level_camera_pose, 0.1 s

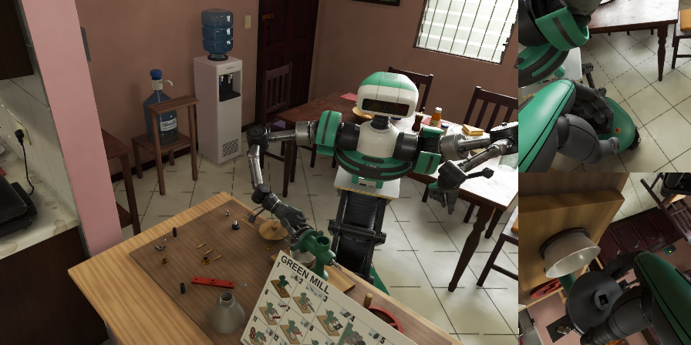R 186 889 1022, 43 6 -90, 73 57 38, 84, tips 15 -4 125, 24 95 125, 6 95 125, -10 41 57, -22 41 52. L 670 730 1011, 29 96 -6, -13 -3 -99, 26, tips 15 -26 125, 24 -67 125, 6 -67 125, -10 -40 66, -21 -39 59. Base. Camera 1026, 2 52 85, 100 -4 0
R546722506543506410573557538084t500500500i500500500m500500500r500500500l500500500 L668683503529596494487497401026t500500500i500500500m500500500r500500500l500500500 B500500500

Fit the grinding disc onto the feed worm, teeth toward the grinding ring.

R546722505544506410573557539069t501525502i499485501m500487499r500500499l501500500
